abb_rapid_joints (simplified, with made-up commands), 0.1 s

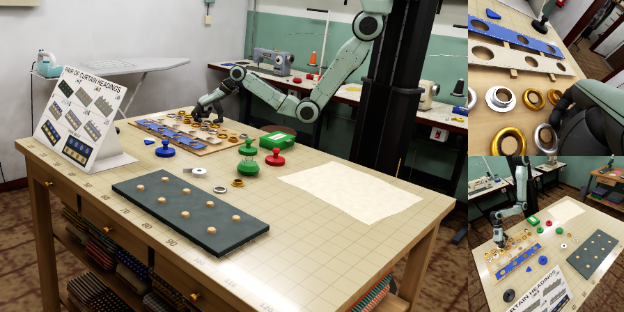R joints 46 21 96 11 -81 -17, 548 -397 6, 0 0 -100, 89 -45 0, 30, tips 22 22 128, 22 90 130, 8 52 89, -13 48 79. Torso joints 652. Base. Camera 1356 1239 595, -47 -80 -37, -87 48 7
MoveAbsJ [45.5,20.6,95.7,11.0,-80.9,-17.2], v10, fine, tool0;
g_MoveTo 29.6;
Set_thumb [22.1,22.3,128.3];
Set_index [22.0,89.8,129.7];
Set_middle [8.0,52.2,89.2];
Set_ring [-13.4,48.4,79.3];
Set_torso [651.9];
Set_base [0.0,0.0,0.0];

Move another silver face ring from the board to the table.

MoveAbsJ [45.5,20.6,95.5,11.0,-80.7,-17.2], v20, fine, tool0;
g_MoveTo 23.9;
Set_thumb [22.1,27.3,129.4];
Set_index [22.0,84.8,130.7];
Set_middle [8.0,52.5,88.8];
Set_ring [-13.3,48.3,79.0];
Set_base [0.2,0.0,0.0];
